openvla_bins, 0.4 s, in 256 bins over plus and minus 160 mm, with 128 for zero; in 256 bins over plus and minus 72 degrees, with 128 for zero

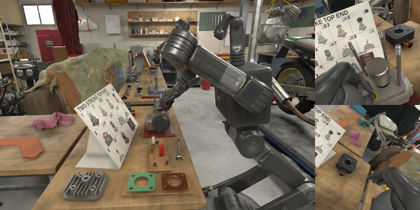R 55 -301 1233, 2 94 33, -100 1 4, 96, tips 15 -12 123, 21 106 124, 4 106 125, -13 107 122, -28 104 102. L 47 18 1024, -1 79 61, 100 -4 6, 0, tips 15 -38 124, 18 -55 126, 6 -44 64, -10 -42 57, -22 -42 52. Base. Camera 499, -2 -94 -33

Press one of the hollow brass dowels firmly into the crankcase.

128 128 128 128 128 128 255 128 128 128 128 128 128 128 128 128 128 128 128 128 128 128 128 129 129 128 128 128 0 128 132 130 127 124 129 128 128 130 128 128 129 128 128 128 128 128 128
